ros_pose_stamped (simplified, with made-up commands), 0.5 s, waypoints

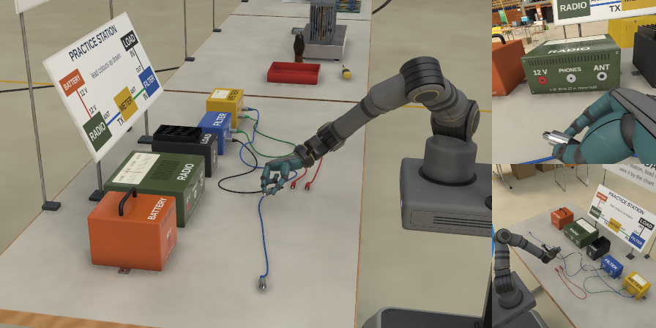R 508 185 56, 19 76 -62, 97 -24 0, 4, tips 15 28 104, 13 51 106, 6 38 53. Base. Camera 293 1726 821, 16 -90 -41, -98 -18 1
pose: {position: {x: 0.5084, y: 0.1854, z: 0.0563}, orientation: {x: -0.709, y: -0.552, z: -0.344, w: 0.271}}
gripper: {position: 0.0039}
thumb: {thumb_x: 0.0147, thumb_y: 0.0279, thumb_z: 0.1043}
index: {index_x: 0.0130, index_y: 0.0507, index_z: 0.1055}
middle: {middle_x: 0.0057, middle_y: 0.0381, middle_z: 0.0529}
base: {forward: 0.0000, left: 0.0000, turn_left: 0.000}

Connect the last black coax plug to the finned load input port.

pose: {position: {x: 0.5464, y: 0.1173, z: 0.0547}, orientation: {x: -0.808, y: -0.394, z: -0.393, w: 0.193}}
gripper: {position: 0.0000}
thumb: {thumb_x: 0.0147, thumb_y: 0.0409, thumb_z: 0.1004}
index: {index_x: 0.0150, index_y: 0.0375, index_z: 0.1014}
middle: {middle_x: 0.0057, middle_y: 0.0381, middle_z: 0.0528}
